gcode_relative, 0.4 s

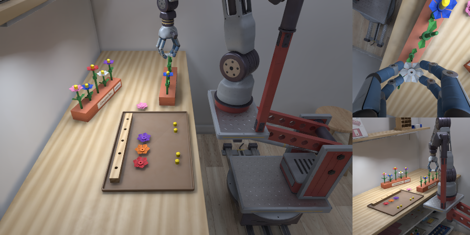R 602 -280 162, 0 0 -100, 89 45 0, 31, tips 18 -22 147, 18 25 146, -18 24 146, -18 -25 147. Base. Camera 576 927 658, -1 -80 -60, -100 1 1

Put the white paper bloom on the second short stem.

G91 G1 X-2.0 Y4.0 Z-3.1 A0.0 B0.0 C1.0 S28.2
